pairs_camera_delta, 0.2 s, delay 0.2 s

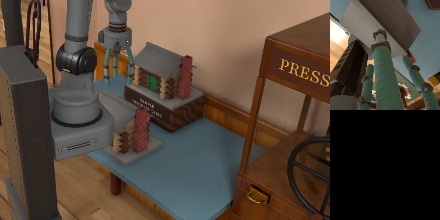R -180 -116 1599, -6 86 50, 69 -33 64, 79. Base. Camera 997, 7 -86 -50

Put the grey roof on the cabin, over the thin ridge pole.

position x=+0 y=-4 z=-5 rotation rx=-0.6 ry=-0.2 rz=+0.3 | base forward=+0 left=+0 turn_left=+0.0
